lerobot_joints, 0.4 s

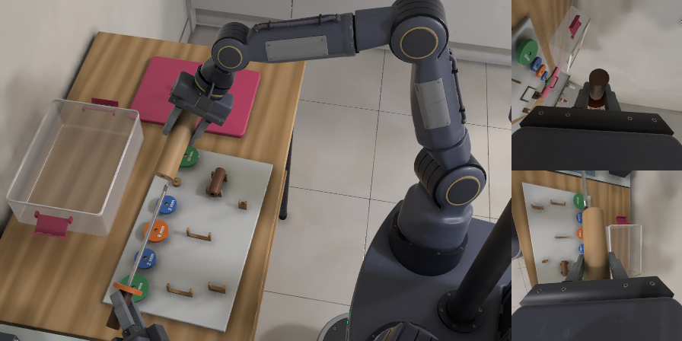R joints -29 27 -20 81 5 50 85, 581 -92 305, 40 32 -86, 88 11 45, 43. L joints 74 80 77 102 22 18 -7, 583 218 185, 71 -70 7, 25 35 90, 25. Torso joints 503. Base. Camera 203 624 1303, 17 -55 -81, -95 -30 0
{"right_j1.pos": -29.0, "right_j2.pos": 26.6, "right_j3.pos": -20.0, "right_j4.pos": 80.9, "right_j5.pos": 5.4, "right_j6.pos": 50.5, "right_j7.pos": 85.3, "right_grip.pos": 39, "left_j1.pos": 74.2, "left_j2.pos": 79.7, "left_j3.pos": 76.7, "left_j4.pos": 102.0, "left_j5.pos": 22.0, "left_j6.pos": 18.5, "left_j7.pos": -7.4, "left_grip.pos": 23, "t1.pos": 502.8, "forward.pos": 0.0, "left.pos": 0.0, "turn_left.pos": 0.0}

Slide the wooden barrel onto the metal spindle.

{"right_j1.pos": -31.3, "right_j2.pos": 25.5, "right_j3.pos": -20.3, "right_j4.pos": 84.0, "right_j5.pos": 4.3, "right_j6.pos": 48.8, "right_j7.pos": 87.5, "right_grip.pos": 34, "left_j1.pos": 74.2, "left_j2.pos": 79.7, "left_j3.pos": 76.7, "left_j4.pos": 101.9, "left_j5.pos": 22.0, "left_j6.pos": 18.4, "left_j7.pos": -7.4, "left_grip.pos": 0, "t1.pos": 502.9, "forward.pos": 0.0, "left.pos": 0.1, "turn_left.pos": 0.0}
